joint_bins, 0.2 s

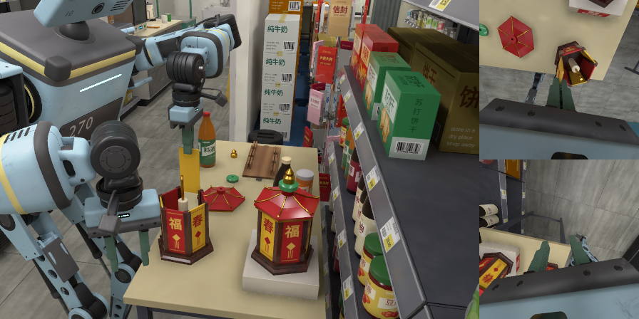R joints 106 68 -75 104 -90 99 90, 468 -393 241, 0 0 -100, -80 -60 0, 39. L joints 130 14 -97 107 106 -83 -84, 393 -2 270, 0 0 -100, 9 -100 0, 2. Torso joints 442. Base. Camera 810 -840 701, -28 85 -44, 95 32 2

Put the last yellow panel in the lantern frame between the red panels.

128 128 128 128 128 128 128 91 120 127 120 131 117 136 131 0 128 128 128 128
